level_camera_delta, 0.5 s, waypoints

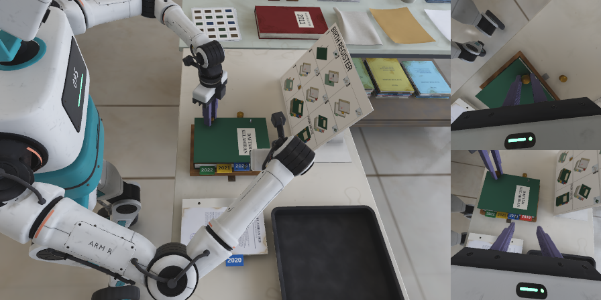R 144 695 454, -2 87 50, 100 0 4, 60. L -15 784 686, 0 100 0, 48 0 87, 25. Base. Camera 1656, 4 81 58, 100 -5 0

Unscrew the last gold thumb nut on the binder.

R499500500501501499500 L500500499500376500494 B500500500
